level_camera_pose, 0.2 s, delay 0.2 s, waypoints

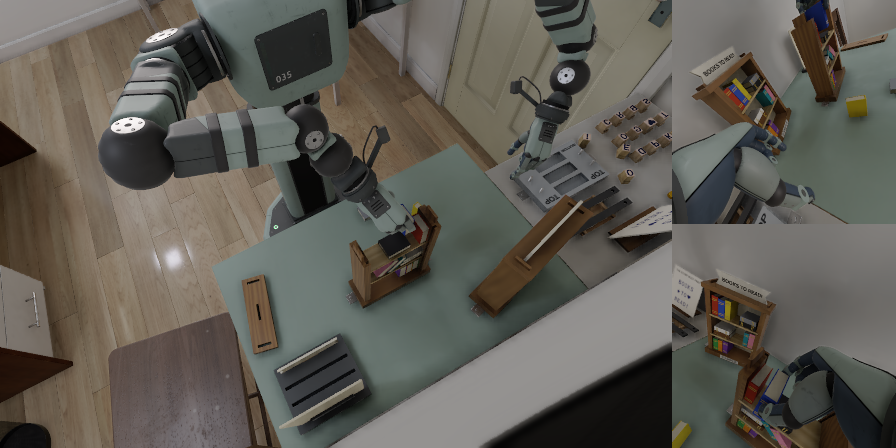R 71 644 340, 37 90 24, 49 3 -87, 24, tips 13 13 105, 13 61 105, 5 37 56, -8 34 51. L 342 749 524, -30 95 3, 13 1 99, 38, tips 12 -4 105, 12 -73 105, 6 -36 62, -8 -34 55. Base. Camera 891, -8 89 46, 100 9 0
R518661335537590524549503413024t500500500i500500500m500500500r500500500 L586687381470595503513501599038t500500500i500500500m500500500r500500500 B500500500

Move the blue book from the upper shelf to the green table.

R501643342527588540558518421009t501513498i501487497m500501497r500501498 L585687381469595504512500599038r500500499 B500499500
